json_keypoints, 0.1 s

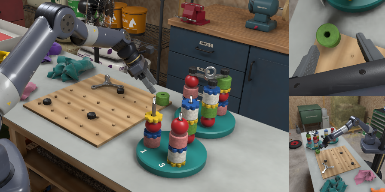R 716 217 98, 50 -33 -80, -53 -85 1, 70. Base. Camera 49 -909 719, 43 78 -45, 88 -47 4
{"arm": {"points": [655.8, 256.8, 193.9, 740.4, 255.7, 97.6, 692.3, 179.3, 98.6]}, "base": [0.0, 0.0, 0.000]}

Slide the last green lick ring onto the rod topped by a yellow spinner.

{"arm": {"points": [665.0, 269.9, 187.4, 750.4, 272.3, 91.8, 704.9, 194.3, 91.9]}, "base": [0.0, 0.1, 0.000]}
